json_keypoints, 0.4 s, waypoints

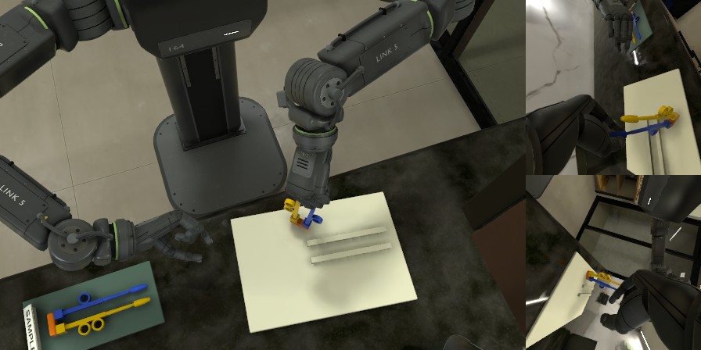R 542 -131 139, 63 62 -46, -69 73 4, 10, tips 13 23 104, 13 56 106, 5 36 62, -8 34 56, -18 33 50. L 536 76 192, 25 37 -90, -62 77 14, 2, tips 13 -27 104, 14 -46 106, 6 -37 57, -8 -35 51, -18 -34 46. Base. Camera 764 -100 898, -38 14 -91, 32 95 0
{"right": {"points": [465.8, -205.5, 193.9, 552.0, -141.5, 138.2, 531.5, -119.7, 139.5], "thumb": [12.6, 23.4, 104.3], "index": [12.8, 55.6, 105.6], "middle": [5.5, 36.3, 62.5], "ring": [-8.2, 34.1, 55.7], "little": [-18.3, 33.2, 49.6]}, "left": {"points": [505.9, 31.2, 299.7, 528.7, 84.0, 193.9, 542.5, 67.0, 190.7], "thumb": [12.6, -26.8, 104.2], "index": [13.6, -45.9, 105.7], "middle": [5.7, -37.2, 56.6], "ring": [-8.1, -35.0, 50.8], "little": [-18.2, -34.0, 45.6]}, "base": [0.0, 0.0, 0.000]}

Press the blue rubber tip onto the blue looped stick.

{"right": {"points": [466.0, -205.4, 193.9, 552.4, -141.8, 138.1, 531.4, -119.5, 139.4], "thumb": [12.4, 23.9, 104.3], "index": [12.7, 55.5, 105.6], "middle": [5.5, 36.2, 62.5], "ring": [-8.3, 33.8, 54.9], "little": [-18.1, 33.2, 49.6]}, "left": {"points": [500.6, 29.1, 298.1, 524.0, 81.1, 192.1, 536.5, 65.7, 189.2], "thumb": [13.5, -35.3, 101.7], "index": [14.6, -37.4, 103.2], "middle": [5.7, -37.2, 55.6], "ring": [-8.1, -35.0, 49.8], "little": [-18.1, -34.0, 45.7]}, "base": [0.0, -0.2, 0.000]}
